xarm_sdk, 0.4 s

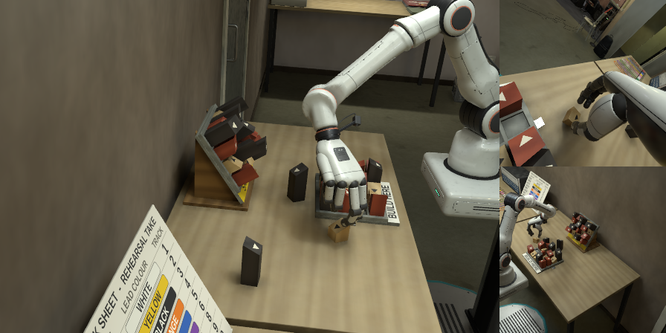R 494 306 81, 0 -1 -100, -44 90 -1, 47, tips 21 32 177, 33 100 178, 9 100 178, -14 57 94, -30 55 84. Base. Camera 724 1580 814, 1 -90 -44, -100 -4 6
arm.set_servo_cartesian([494.1, 306.1, 81.2, -179.6, -0.2, -153.7])
arm.set_gripper_position(292)
arm.move_thumb(21.3, 32.2, 176.6)
arm.move_index(33.4, 100.5, 177.8)
arm.move_middle(9.0, 100.2, 178.1)
arm.move_ring(-13.7, 56.8, 93.7)
arm.move_little(-30.4, 54.9, 84.1)
base.move(0.0, 0.0, 0.0)

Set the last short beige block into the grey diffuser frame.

arm.set_servo_cartesian([494.1, 307.0, 64.0, -179.7, -0.2, -153.7])
arm.set_gripper_position(334)
arm.move_thumb(21.3, 28.9, 176.6)
arm.move_index(33.4, 103.6, 177.8)
arm.move_middle(9.0, 104.1, 178.1)
arm.move_ring(-13.8, 56.8, 93.6)
arm.move_little(-30.2, 55.2, 83.8)
base.move(-0.1, -0.2, 0.0)
